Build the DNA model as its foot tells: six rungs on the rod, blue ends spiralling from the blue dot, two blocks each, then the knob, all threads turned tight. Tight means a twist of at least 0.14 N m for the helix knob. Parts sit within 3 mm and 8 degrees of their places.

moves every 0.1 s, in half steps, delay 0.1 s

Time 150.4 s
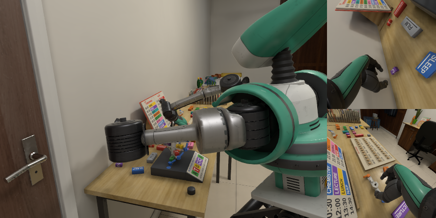C515 R516609541483590540592500539024t515520624i515574625m506544574r490540566l478539559e578539493 L439612478455589504492500400017t515476624i515430625m506457574r490460566l478461559e474550372

R512550527e505548504
R510556520
R503548510502500501500
R502534501
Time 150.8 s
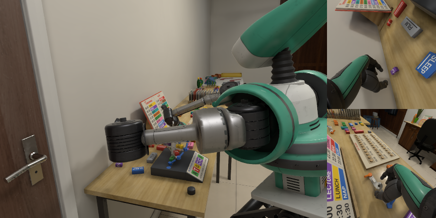C515 R518620546483590540592500539024t515520624i515575625m506544574r490540566l478539559e578548493 L439612478455589504492500400017t515476624i515430625m506457574r490460566l478461559e474550371

R501518498
hold
hold
R500498500
Rt500504500i500497500
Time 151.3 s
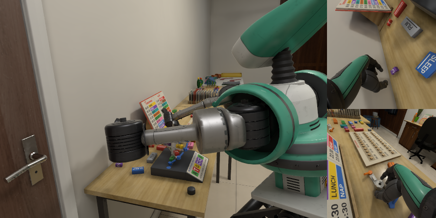C515 R518624546483590541592500539024t515520624i515575625m506544574r490540566l478539559e577551492 L439612478455589504492500400017t515476624i515430625m506457574r490460566l478461559e474550371

R498500499t500506500i500495500
Rt500506500i500495500
R498500499t500505500i500495500
Rt500504500i500495500
R500500500t500504500i500495500
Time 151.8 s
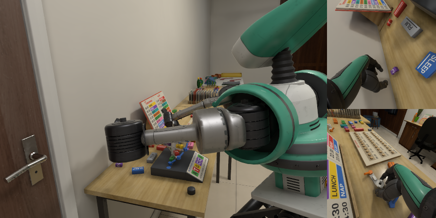C515 R518624546483590540592500539015t515526624i515569625m506544574r490540566l478539559e577552491 L439612478455589504492500400017t515476624i515430625m506457574r490460566l478461559e474550372

Rt500504500i500495500
Rt500500499i500499500
R501494498t500504499i500495499m500500499
R501472496t500509497i501491497m500500497r500500497l501500498
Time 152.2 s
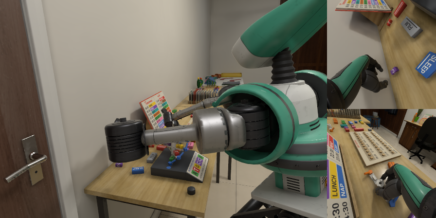C515 R518624546483590541592500539011t515528625i515566626m506544574r490540566l478539559e577552491 L439612478455589504492500400017t515476624i515430625m506457574r490460566l478461559e474550372

R499450492500498500500t501512497i502488496
R498444480500484500500m500500497l501500497
R498448470500466500500m500500497r500500497 L501498498
R498452463500454500500m500500497l501500498e559444544
